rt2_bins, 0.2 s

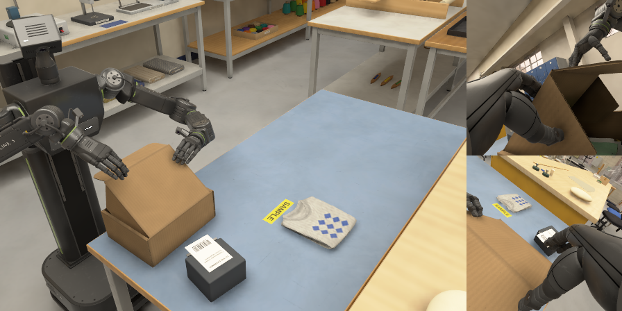R 539 -116 261, -1 29 -96, 96 27 7, 81, tips 12 -10 103, 17 86 105, 3 89 106, -11 90 102, -24 88 86. L 551 96 171, 12 -88 -46, -53 34 -78, 54, tips 12 -6 105, 18 -74 105, 4 -72 105, -11 -68 102, -23 -69 92. Base. Camera 1403 -579 882, -56 62 -55, 76 65 -4

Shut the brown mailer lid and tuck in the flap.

0 125 146 128 109 141 115 0 128 128 128 128 128 128 128 128 128 128 128 128 128 128 128 128 128 128 128 128 128 84 128 128 128 128 128 128 128 128 128 128 128 128 128 128 128 128 128 128
